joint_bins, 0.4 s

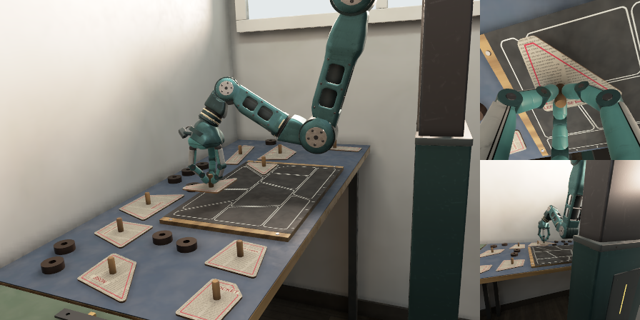R joints -4 9 115 23 -90 148, 455 68 916, 0 -1 -100, -74 -68 1, 7, tips 0 -11 151, 10 6 151, -11 6 151. Torso joints 731. Base. Camera -77 1104 1287, 38 -89 -27, -93 -37 -6

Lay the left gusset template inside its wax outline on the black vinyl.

107 125 105 119 159 132 32 128 128 128 128 128 128 128 128 128 128 128 128 128
